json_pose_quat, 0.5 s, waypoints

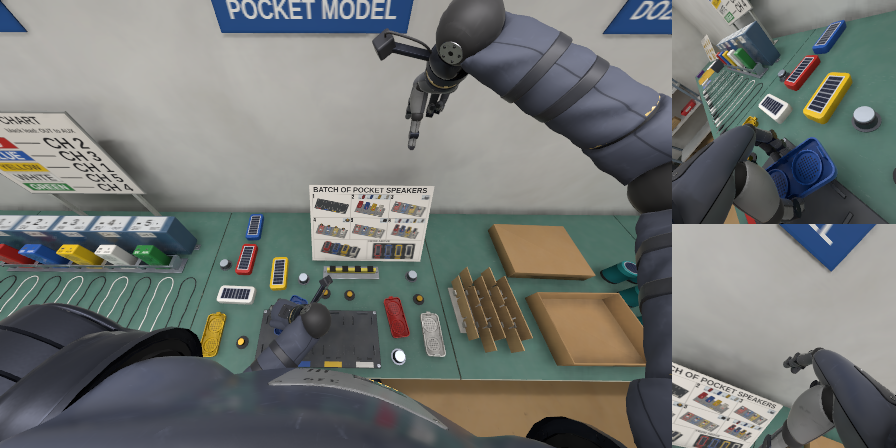R 607 -61 521, 0 0 -100, 100 0 0, 96, tips 15 -12 123, 23 106 124, 6 106 125, -10 40 66, -21 39 60. L 263 184 75, 0 1 -100, -20 -98 -1, 53, tips 15 -12 124, 24 -80 125, 6 -80 125, -10 -43 56, -22 -41 51. Base. Camera 122 14 801, 57 11 -81, 20 -98 0
{"right": {"position": [0.607, -0.061, 0.521], "rotation": [0.000, -0.707, -0.707, 0.000], "gripper": 0.096, "thumb": [0.015, -0.012, 0.123], "index": [0.023, 0.106, 0.124], "middle": [0.006, 0.106, 0.125], "ring": [-0.010, 0.040, 0.066], "little": [-0.021, 0.039, 0.060]}, "left": {"position": [0.263, 0.184, 0.075], "rotation": [0.004, -0.995, 0.100, -0.001], "gripper": 0.053, "thumb": [0.015, -0.012, 0.124], "index": [0.024, -0.080, 0.125], "middle": [0.006, -0.080, 0.125], "ring": [-0.010, -0.043, 0.056], "little": [-0.022, -0.041, 0.051]}, "base": [0.000, 0.000, 0.000]}

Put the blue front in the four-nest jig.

{"right": {"middle": [0.005, 0.106, 0.125], "ring": [-0.010, 0.040, 0.067]}, "left": {"position": [0.233, 0.144, 0.061], "rotation": [0.004, -0.997, -0.076, 0.000], "gripper": 0.038, "thumb": [0.017, -0.035, 0.121], "index": [0.023, -0.070, 0.124], "middle": [0.006, -0.067, 0.122], "ring": [-0.010, -0.044, 0.055], "little": [-0.021, -0.041, 0.051]}}
